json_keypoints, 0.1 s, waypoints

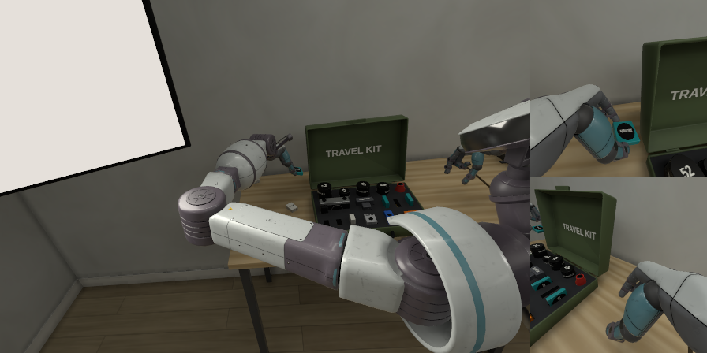R 656 -330 926, -4 44 -90, 99 13 1, 40, tips 22 16 153, 21 99 155, 9 54 93. L 879 280 969, -1 -45 -89, -100 3 -1, 29, tips 22 -24 153, 22 -91 154, 9 -56 78. Base. Camera -223 477 1601, 86 -6 -51, -15 -98 -14
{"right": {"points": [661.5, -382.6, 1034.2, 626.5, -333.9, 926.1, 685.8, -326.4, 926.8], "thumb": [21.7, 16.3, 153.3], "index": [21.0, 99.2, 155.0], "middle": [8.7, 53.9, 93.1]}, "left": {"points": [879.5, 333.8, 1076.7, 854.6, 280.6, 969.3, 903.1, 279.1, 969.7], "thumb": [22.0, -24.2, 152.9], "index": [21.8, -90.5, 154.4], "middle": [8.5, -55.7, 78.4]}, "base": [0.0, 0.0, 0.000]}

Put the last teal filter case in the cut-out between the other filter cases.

{"right": {"points": [661.3, -382.9, 1033.4, 626.3, -334.0, 925.3, 685.6, -326.5, 926.0], "thumb": [21.7, 16.1, 153.3], "index": [21.5, 99.8, 155.0], "middle": [8.7, 54.0, 92.4]}, "left": {"points": [820.0, 305.5, 1083.7, 801.6, 270.7, 969.2, 834.2, 268.9, 969.2], "thumb": [22.7, -43.6, 149.2], "index": [24.0, -71.6, 150.5], "middle": [8.5, -55.8, 78.4]}, "base": [-0.2, 0.2, 0.000]}
